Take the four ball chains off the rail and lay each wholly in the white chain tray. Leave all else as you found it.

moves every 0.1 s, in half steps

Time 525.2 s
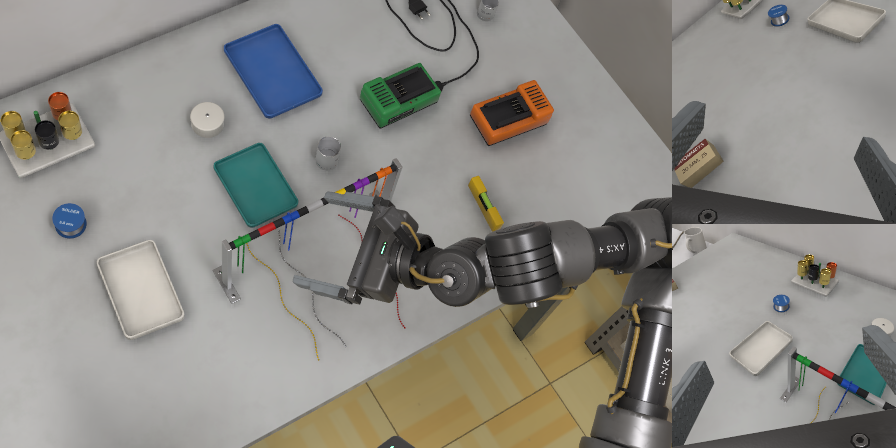C564 R519792384420547537532481593110e632767379 L401829314515552584580543459110e418799198

hold
B500500506
B500500520
L500500497 B500500539
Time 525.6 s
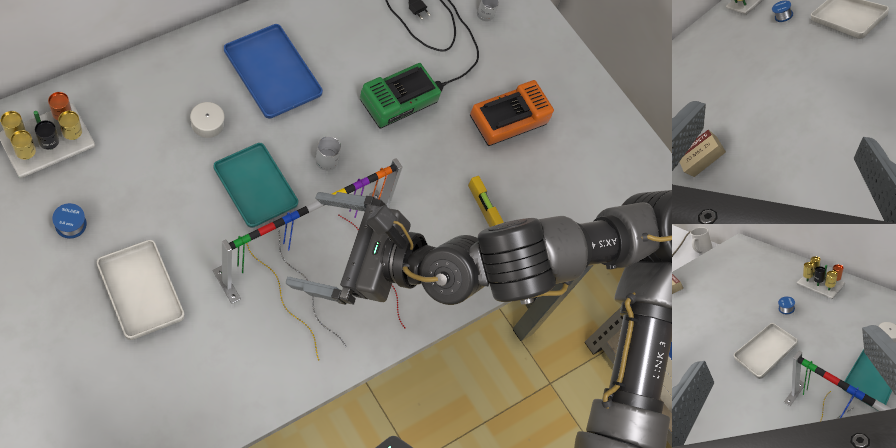C564 R517792383419547535529481594110e630767381 L400829311513552584581543460110e419799195

R496500499 B500500553
B500500559
B500500557
B500500549
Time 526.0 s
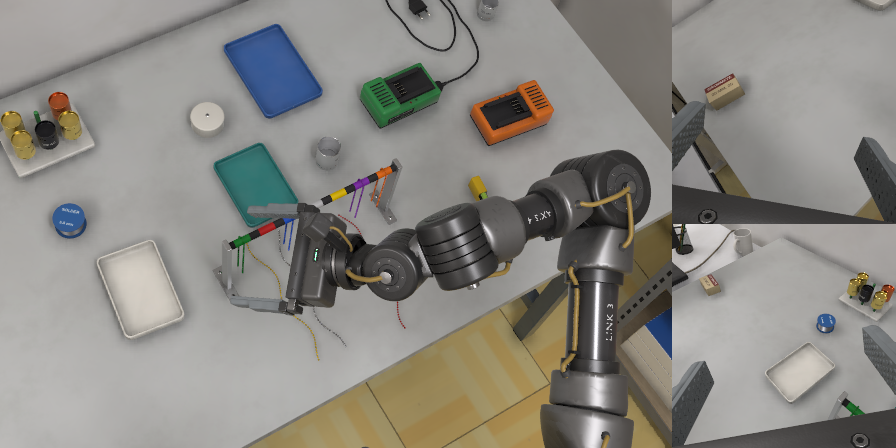C564 R494792375414547519512481597110e609767393 L394829283498552585587543476110e432799175

R503500500 B500500534
B500500515
R503500503 L500500503
hold
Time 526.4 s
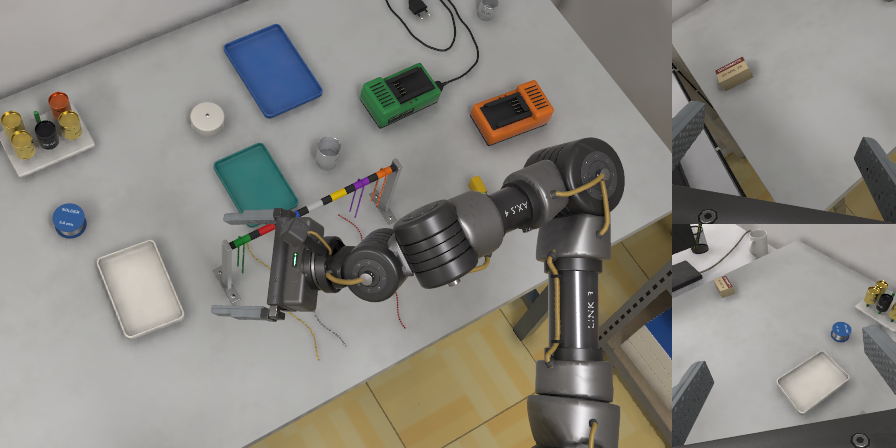C564 R490792373413547516507481598110e601766397 L393829276494552585588543480110e438799168

hold
hold
L500500500
hold
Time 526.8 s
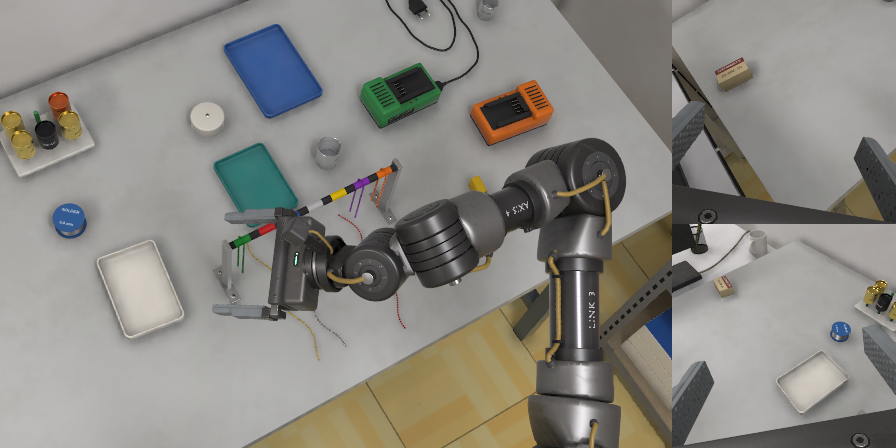C564 R490792373413547516508481598110e601767397 L393829277494552585588543480110e438799169

hold
R503508506499502499460
R506520511497506500460
R509538519496514499460
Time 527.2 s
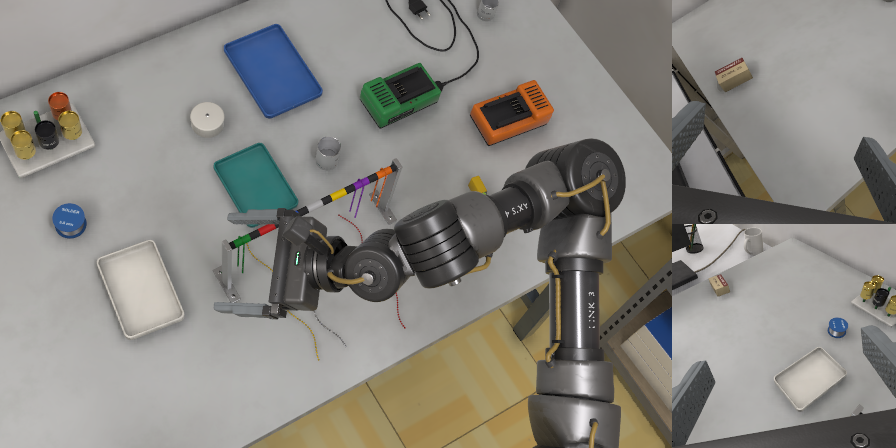C564 R491795375414547518511482598100e601768397 L393829277494552585588543480110e438799169

R514556529493520499460
R520574537489526498460
R523588546487530496460
R526594548487532496460
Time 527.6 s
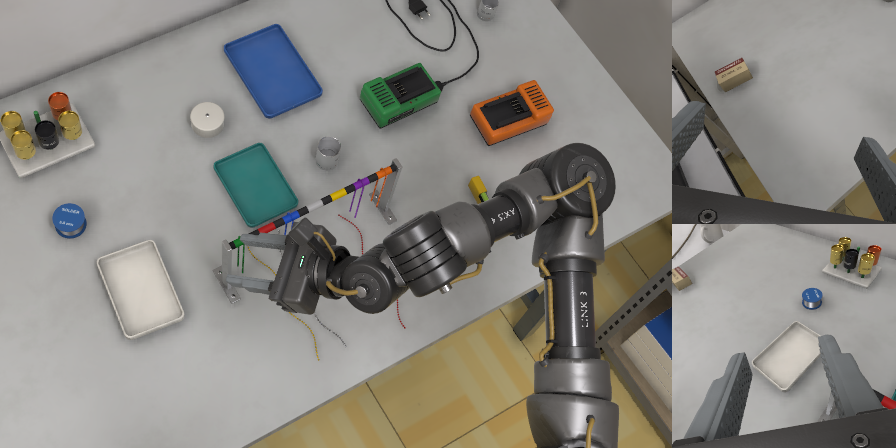C564 R495811384419551531530490595043e601775399 L393829277494552585588543480110e438799169

R528596550487534496470
R528596550487534496500e489538506
R525592547488532495500
R523580540490528496500
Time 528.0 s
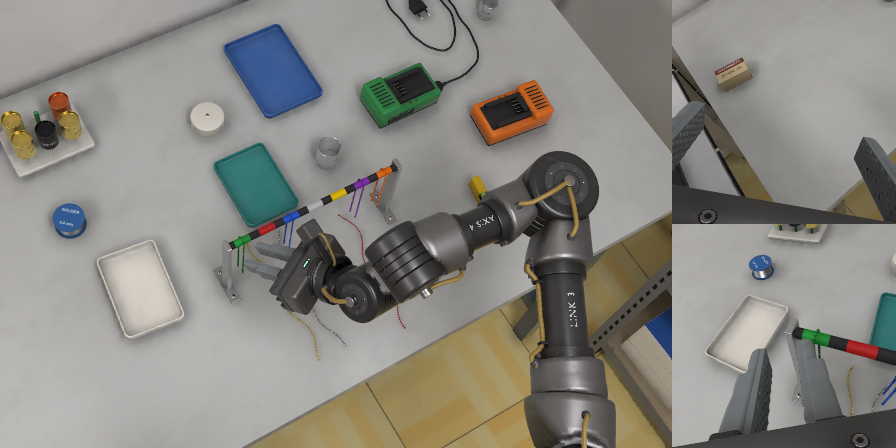C564 R500829393429556543549497587020e599784400 L393829277494552585588543480110e438799169

R519566533491524498500
R514544523494516497500
R508526512496510499500
R505512507
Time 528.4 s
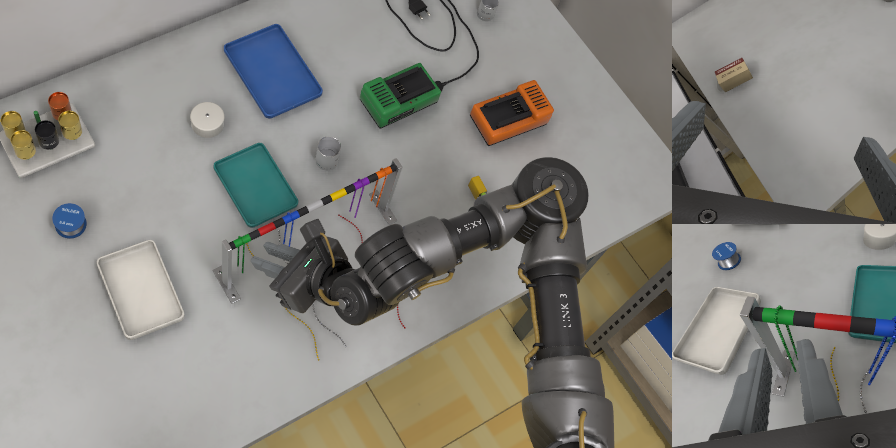C564 R503840398436559549560501580020e598790401 L393829277494552585588543480110e438799169

R501504501
hold
hold
R494506503
R489512509
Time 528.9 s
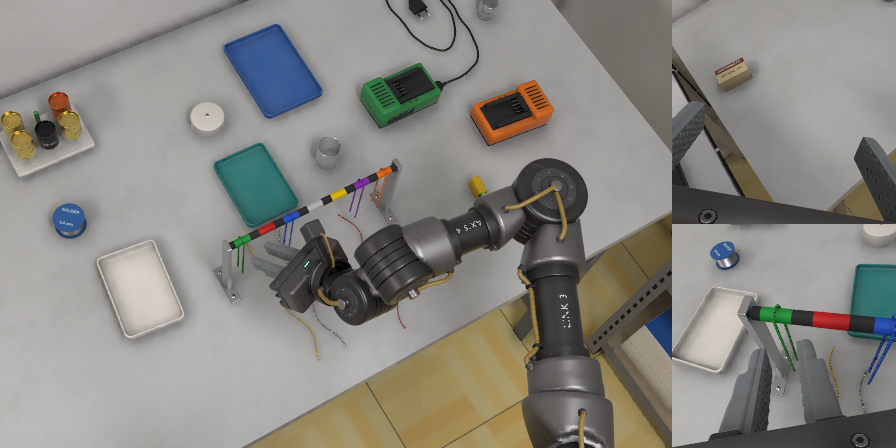C564 R503841398436559549561500580020e598791401 L393829277494552585588543480110e438799169

R481522515
R476528521
R474530520
R480524517503500500500
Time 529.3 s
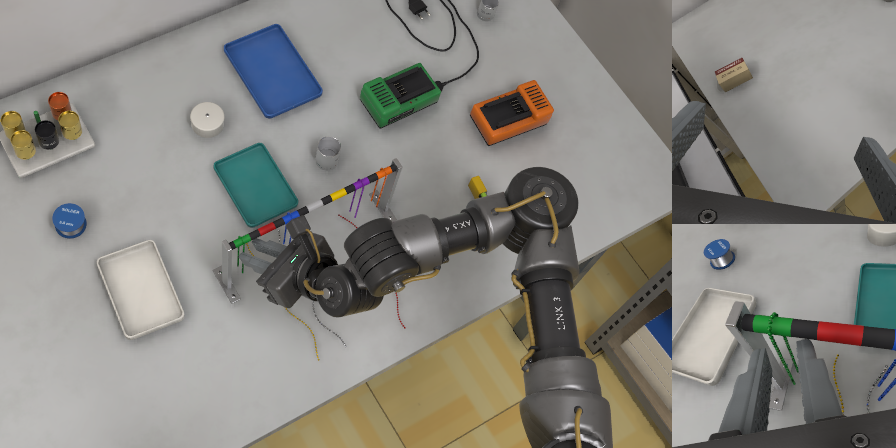C564 R498846402436559549561500580020e597799401 L393829277494552585588543480110e438799169

R488514511
hold
hold
R501500499500500500480
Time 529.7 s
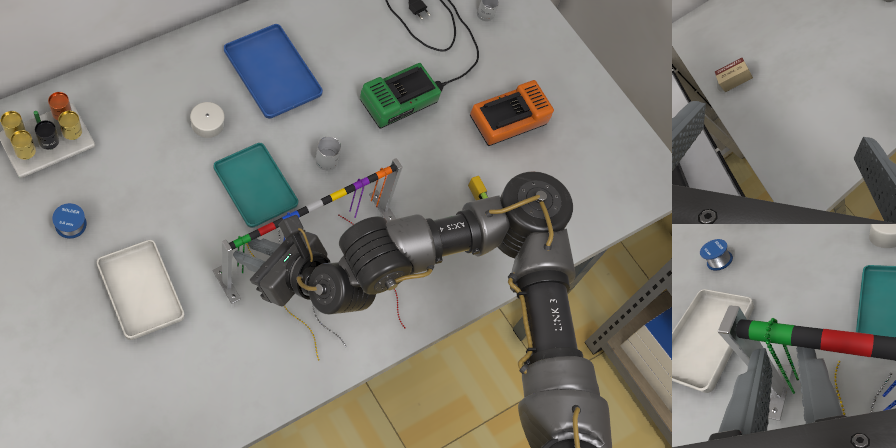C564 R497848404436559549561499580020e597801401 L393829277494552585588543480110e438799169

hold
hold
hold
hold
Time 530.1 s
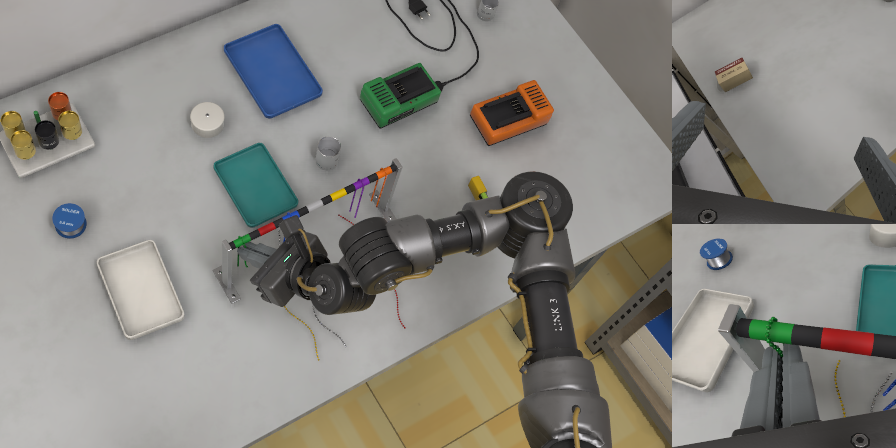C564 R497848404436559549561499580002e597801401 L393829277494552585588543480110e438799169

hold
R506496497
R510494492
R518490486
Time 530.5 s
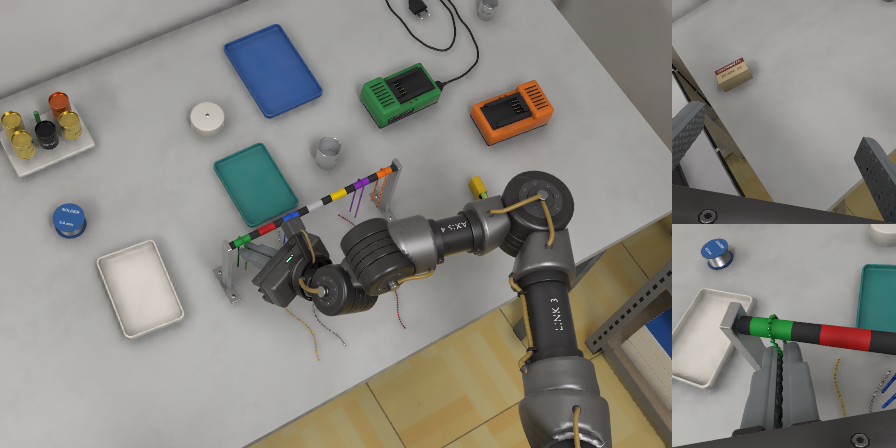C564 R498848403436559549561499580002e597800401 L393829277494552585588543480110e438799169

R525484482
R526470483
R521456486
R506436500e496430499
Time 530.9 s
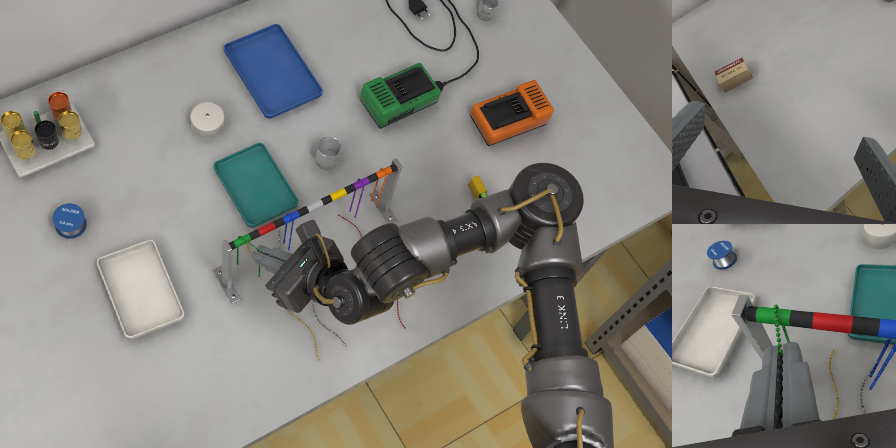C564 R503841399436558549560499580002e598793401 L393829277494552585588543480110e438799169

R492422512499498499500e498426496 Le500500500
R480422525
R473436532
R459444539
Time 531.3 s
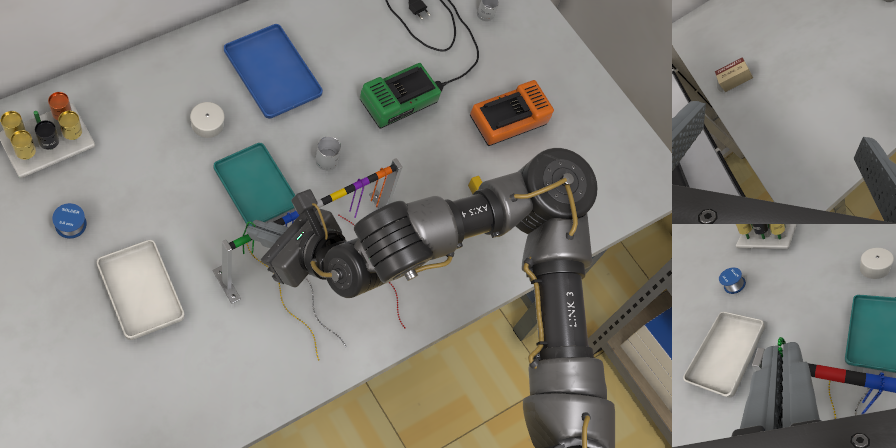C564 R499826404436559548560499580002e597780400 L393829277494552585588543480110e438799169

R451460536
R442474526501502501500
R437486510501504501500
R433502491500506503500
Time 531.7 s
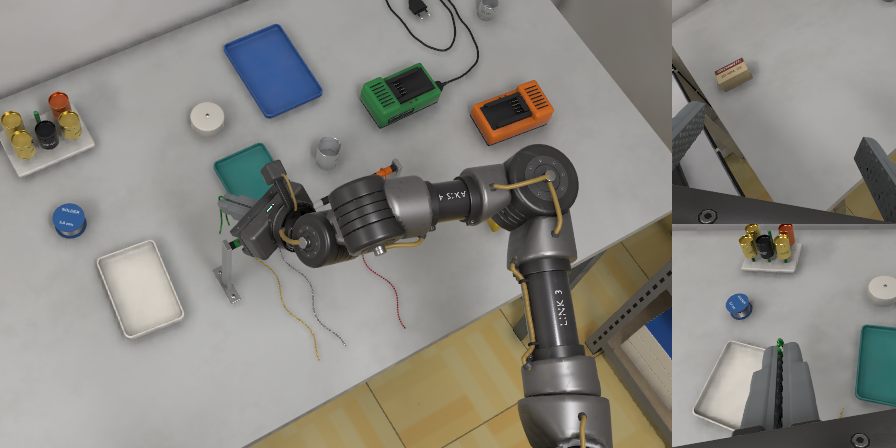C564 R487820409436559549561499579002e588778399 L393829277494552585588543480110e438799169

R429518474499508501500
R426532460500512500500
R425540448500512500500
R429538447500512500500e396496460
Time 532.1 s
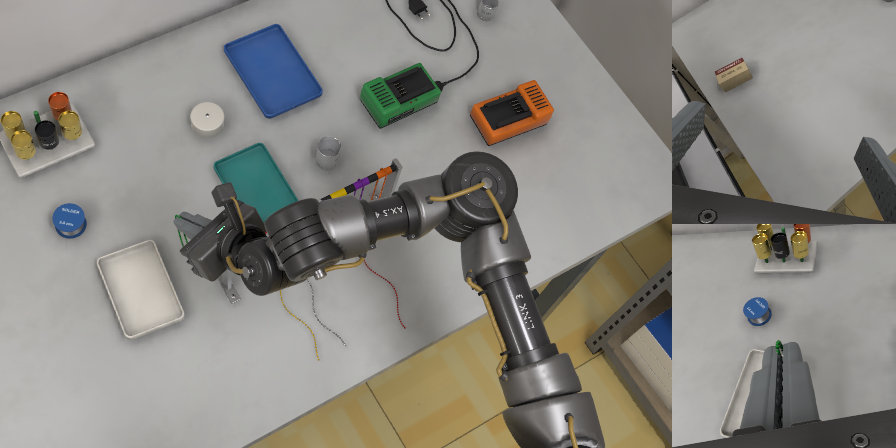C564 R471826402440559553566501575002e567779394 L393829277494552585588543480110e438799169

R438534452500510500500e404480454
R450526463501508501500e426486460
R463522472501506501500e445500469
R476516481500504500500
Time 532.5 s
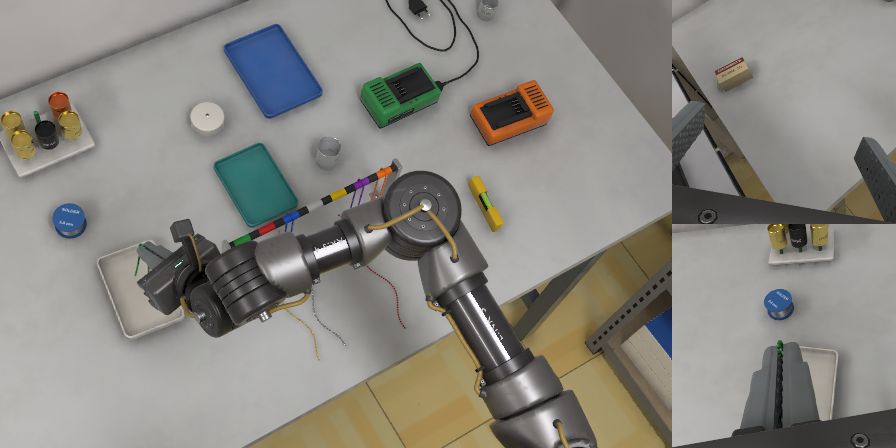C564 R460832394443559557571500570002e550777386 L393829277494552585588543480110e438799169

R485510489
hold
hold
hold
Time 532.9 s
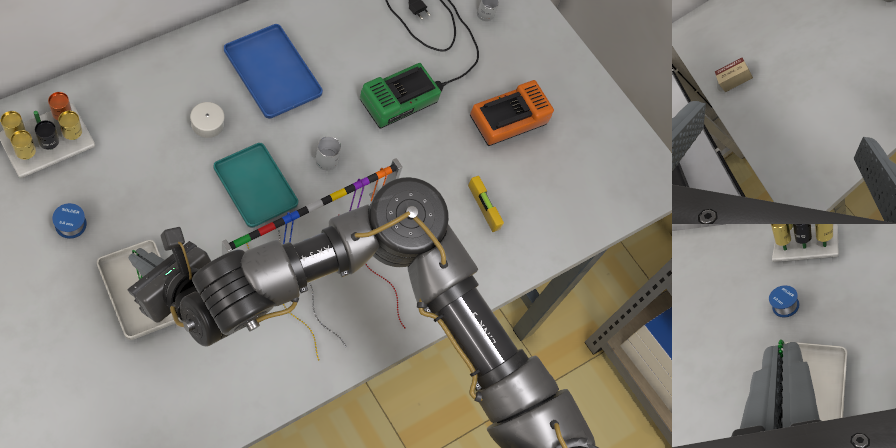C564 R458833392443559558572500570002e548778384 L393829277494552585588543480110e438799169

hold
hold
R497504503
R495508506499500499500
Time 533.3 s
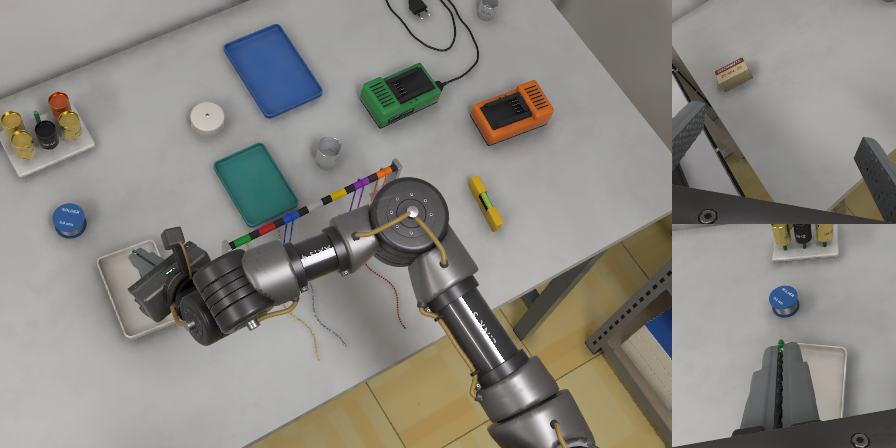C564 R458833392443559558572500570002e548778384 L393829277494552585588543480110e438799169

R489518512
R484526521499502499500
R479536527497502497500
R474542528497500497500
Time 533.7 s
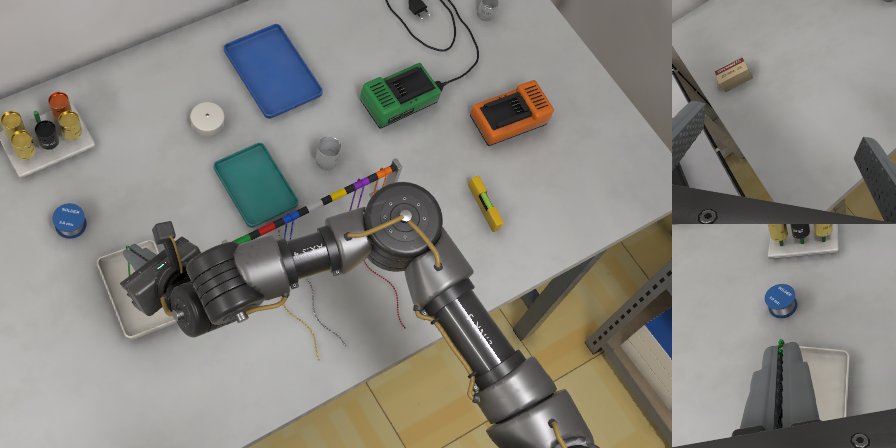C564 R454839396445561557572500569002e546782384 L393829277494552585588543480110e438799169

R476552527497500497500
R479560524496500496500
R485568516496500496500
R492574509496500496500
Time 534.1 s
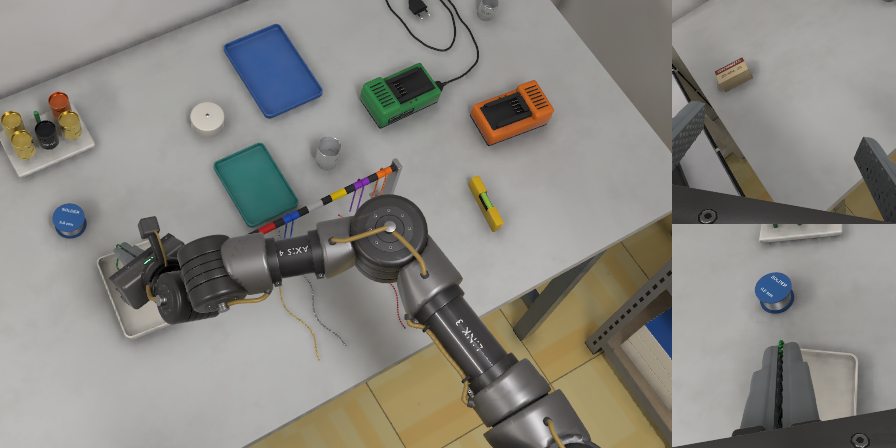C564 R450851402447564556573500569002e544790383 L393829277494552585588543480110e438799169

R500576500496500496500
R505572494496500496500
R507566493496500496500
R504556493496500496500
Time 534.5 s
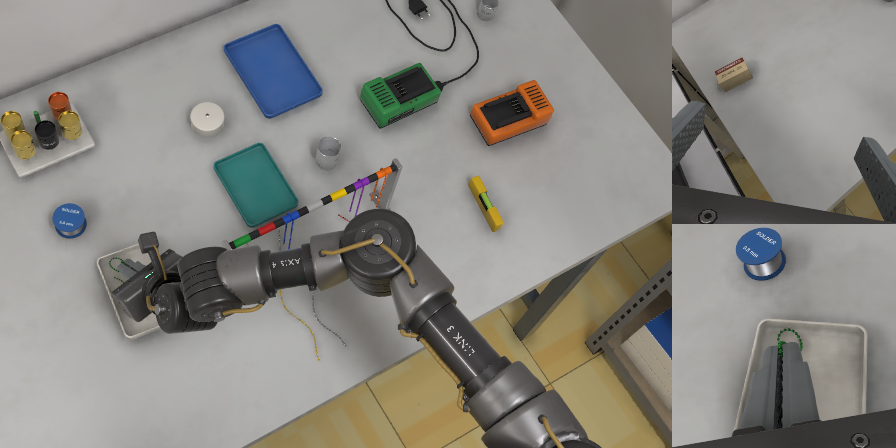C564 R450865401449567554573500569002e543799382 L393829277494552585588543480110e438799169

R504540496
R503524497
hold
R503502500499500499500
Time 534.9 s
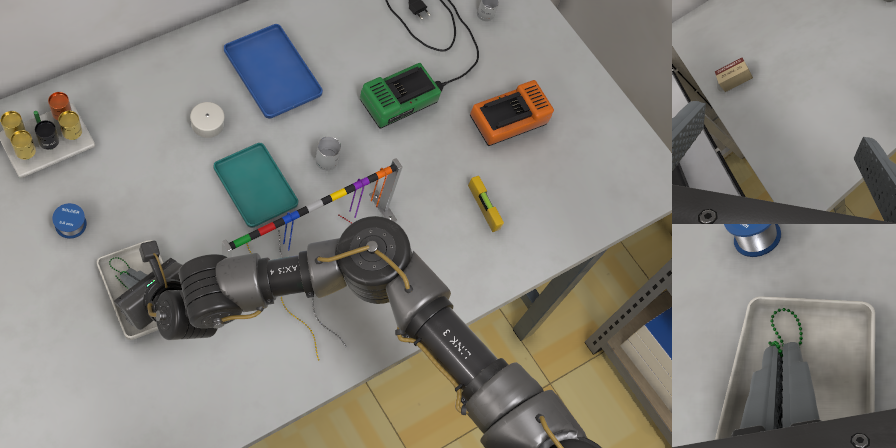C564 R451873400450569553573500569002e542803382 L393829277494552585588543480110e438799169

hold
hold
hold
R500498500500500500518
hold
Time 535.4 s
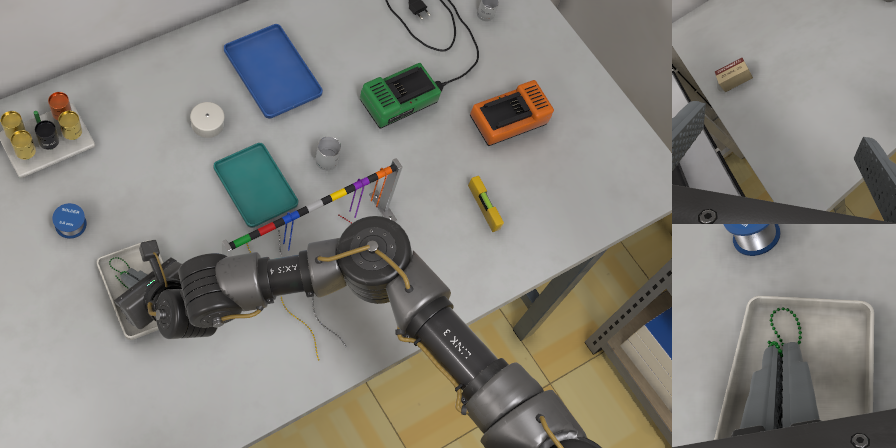C564 R451873400451569552573500569003e542803382 L393829277494552585588543480110e438799169

R500500500
hold
hold
hold
